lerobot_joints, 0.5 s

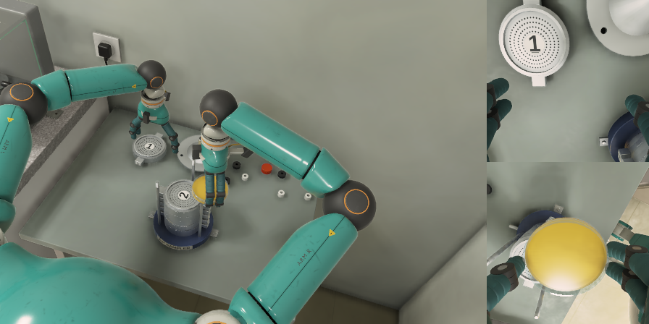R joints 129 58 -69 107 114 -100 -128, 428 -82 248, -1 0 -100, -88 -48 1, 79, tips 0 -51 146, 12 45 147, -12 45 147. L joints 122 51 -91 69 -73 85 -54, 621 158 113, -1 0 -100, -10 -99 0, 115, tips 0 67 145, 12 -66 147, -12 -65 147. Torso joints 395. Base. Camera -141 -252 999, 66 12 -74, 31 -94 12
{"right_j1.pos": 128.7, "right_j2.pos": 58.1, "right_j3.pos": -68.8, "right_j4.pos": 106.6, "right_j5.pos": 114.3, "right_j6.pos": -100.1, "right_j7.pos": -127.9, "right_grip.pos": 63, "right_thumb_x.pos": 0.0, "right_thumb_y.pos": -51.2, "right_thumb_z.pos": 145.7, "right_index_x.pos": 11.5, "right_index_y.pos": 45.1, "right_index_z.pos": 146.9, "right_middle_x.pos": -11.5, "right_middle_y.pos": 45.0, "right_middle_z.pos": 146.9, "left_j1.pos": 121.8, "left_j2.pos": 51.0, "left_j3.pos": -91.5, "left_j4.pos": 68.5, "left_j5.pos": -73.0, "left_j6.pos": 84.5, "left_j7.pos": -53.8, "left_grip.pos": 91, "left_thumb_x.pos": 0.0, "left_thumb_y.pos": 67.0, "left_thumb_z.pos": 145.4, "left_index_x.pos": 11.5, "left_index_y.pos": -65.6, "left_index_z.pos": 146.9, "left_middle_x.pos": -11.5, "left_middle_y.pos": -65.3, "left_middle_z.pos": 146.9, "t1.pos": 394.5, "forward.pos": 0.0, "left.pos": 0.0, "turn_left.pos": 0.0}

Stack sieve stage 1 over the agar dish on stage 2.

{"right_j1.pos": 130.3, "right_j2.pos": 44.8, "right_j3.pos": -71.2, "right_j4.pos": 94.1, "right_j5.pos": 110.4, "right_j6.pos": -98.8, "right_j7.pos": -127.3, "right_grip.pos": 51, "right_thumb_x.pos": 0.0, "right_thumb_y.pos": -41.0, "right_thumb_z.pos": 145.7, "right_index_x.pos": 11.5, "right_index_y.pos": 37.1, "right_index_z.pos": 146.7, "right_middle_x.pos": -11.5, "right_middle_y.pos": 37.1, "right_middle_z.pos": 146.8, "left_j1.pos": 115.6, "left_j2.pos": 46.0, "left_j3.pos": -91.0, "left_j4.pos": 51.1, "left_j5.pos": -75.6, "left_j6.pos": 83.0, "left_j7.pos": -88.5, "left_grip.pos": 91, "left_thumb_x.pos": 0.0, "left_thumb_y.pos": 66.8, "left_thumb_z.pos": 145.4, "left_index_x.pos": 11.5, "left_index_y.pos": -65.4, "left_index_z.pos": 146.9, "left_middle_x.pos": -11.5, "left_middle_y.pos": -65.2, "left_middle_z.pos": 146.9, "t1.pos": 393.4, "forward.pos": -0.2, "left.pos": 0.2, "turn_left.pos": 0.0}
